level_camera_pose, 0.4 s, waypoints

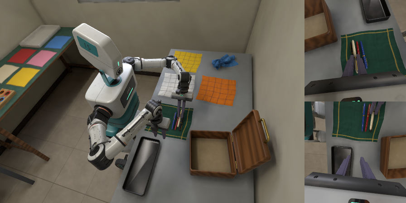R -89 904 480, 0 100 0, 94 0 -35, 40. L 40 997 664, -15 88 -45, -95 0 31, 13. Base. Camera 1052, -11 77 62, 99 15 0
R478726370500600500594500465040 L510749416485588455405500531013 B500500500

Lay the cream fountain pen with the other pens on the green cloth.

L510753416485588455405500531009
